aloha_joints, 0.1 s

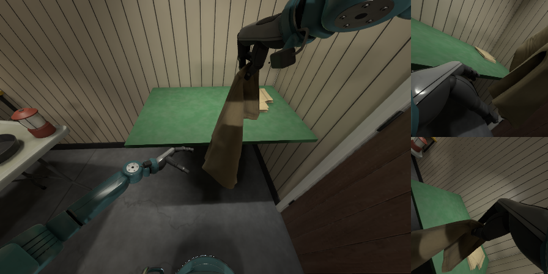R joints 147 40 -112 118 74 -53 54, 510 -101 435, 42 -3 -91, 78 53 34, 0, tips 15 37 125, 17 52 126, 6 45 62. L joints 28 34 -42 85 114 -27 -2, 510 73 58, -9 -95 -31, -100 9 0, 96, tips 15 10 124, 21 -104 125, 4 -105 125. Torso joints 306. Base. Head 0 45. Camera 150 0 564, 71 0 -71, 0 -100 0
[0.490, 0.590, -0.724, 1.479, 1.994, -0.465, -0.031, 1.00, 0.015, 0.010, 0.124, 0.021, -0.104, 0.125, 0.004, -0.105, 0.125, 2.573, 0.702, -1.961, 2.068, 1.298, -0.916, 0.936, 0.00, 0.015, 0.037, 0.125, 0.017, 0.052, 0.126, 0.006, 0.045, 0.062, 0.306, 0.000, 0.000, 0.000, -0.002, 0.786]

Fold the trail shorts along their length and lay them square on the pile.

[0.506, 0.579, -0.718, 1.452, 2.006, -0.505, -0.049, 1.00, 0.015, 0.010, 0.124, 0.021, -0.104, 0.125, 0.004, -0.105, 0.125, 2.550, 0.749, -1.949, 2.057, 1.346, -0.843, 0.804, 0.00, 0.020, 0.071, 0.108, 0.024, 0.019, 0.107, 0.006, 0.045, 0.063, 0.306, 0.000, 0.000, 0.000, -0.004, 0.786]
